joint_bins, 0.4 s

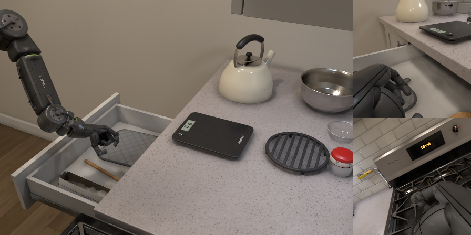R joints 102 42 -101 142 -157 66 -9, 446 16 390, 30 87 -39, 92 -37 -11, 81, tips 13 -10 103, 18 89 104, 3 90 105, -11 90 102, -24 88 86. L joints 51 96 -99 117 -2 -52 172, 392 518 119, 62 -10 -78, -17 -99 -1, 18, tips 14 -18 91, 14 -61 91, 6 -37 62, -8 -33 56, -18 -33 50. Torso joints 763. Camera 964 -161 819, -38 74 -56, 90 45 -1

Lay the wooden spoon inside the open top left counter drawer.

124 129 131 128 128 129 125 255 128 128 128 128 128 128 128 128 128 128 128 128 128 128 128 215 151 55 141 112 135 126 59 128 128 128 128 128 128 128 128 128 128 128 128 128 128 128 128
